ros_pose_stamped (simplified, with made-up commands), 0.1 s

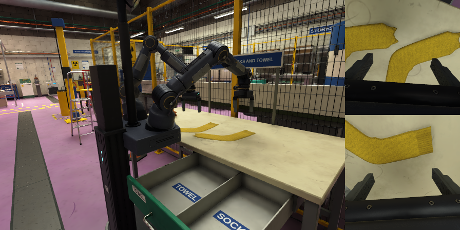R 564 -330 984, -13 -11 -99, 94 -32 -9, 110. L 359 -79 985, 0 -4 -100, -23 97 -4, 110. Base. Camera -467 -935 1249, 60 77 -24, 78 -62 -5
right_pose: {position: {x: 0.5641, y: -0.3303, z: 0.9844}, orientation: {x: 0.809, y: 0.581, z: -0.085, w: 0.007}}
right_gripper: {position: 0.1100}
left_pose: {position: {x: 0.3592, y: -0.0790, z: 0.9849}, orientation: {x: 0.117, y: -0.993, z: 0.021, w: 0.005}}
left_gripper: {position: 0.1100}
base: {forward: 0.0000, left: 0.0000, turn_left: 0.000}

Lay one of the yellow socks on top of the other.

right_pose: {position: {x: 0.6125, y: -0.3373, z: 0.9404}, orientation: {x: 0.781, y: 0.623, z: -0.043, w: -0.016}}
left_pose: {position: {x: 0.3567, y: -0.1102, z: 0.9402}, orientation: {x: 0.190, y: -0.981, z: 0.029, w: -0.006}}
base: {forward: -0.0001, left: 0.0001, turn_left: 0.000}
